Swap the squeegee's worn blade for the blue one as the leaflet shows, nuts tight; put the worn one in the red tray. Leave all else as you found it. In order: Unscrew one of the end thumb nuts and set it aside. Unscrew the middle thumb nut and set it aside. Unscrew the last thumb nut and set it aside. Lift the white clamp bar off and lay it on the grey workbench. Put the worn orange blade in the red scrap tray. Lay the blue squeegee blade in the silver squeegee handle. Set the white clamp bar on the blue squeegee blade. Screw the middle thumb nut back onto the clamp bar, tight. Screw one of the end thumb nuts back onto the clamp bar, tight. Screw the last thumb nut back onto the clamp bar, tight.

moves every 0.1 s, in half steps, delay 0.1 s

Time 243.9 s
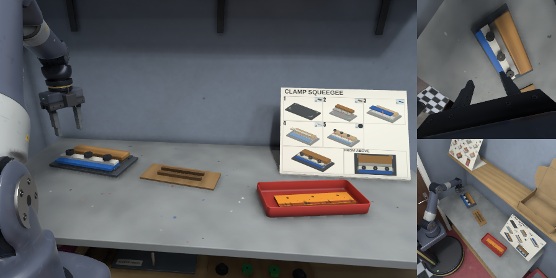C522 R390573445500600500550500587060e413478372

hold
hold
hold
hold
hold
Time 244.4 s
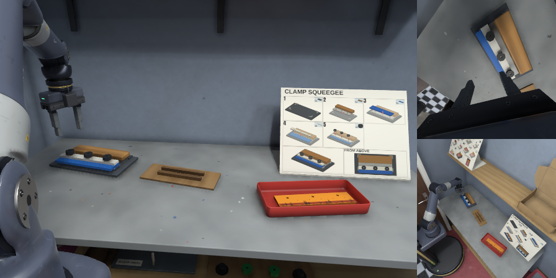C522 R390573445501600500550500587060e413478372

hold
hold
hold
hold
hold
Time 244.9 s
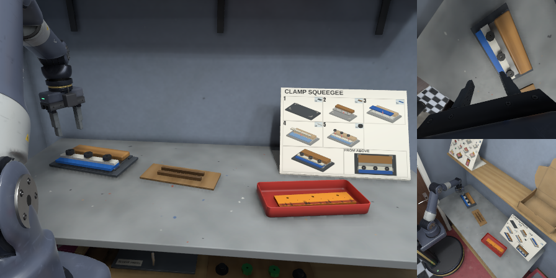C522 R390573445501600500550500587060e413478372

done
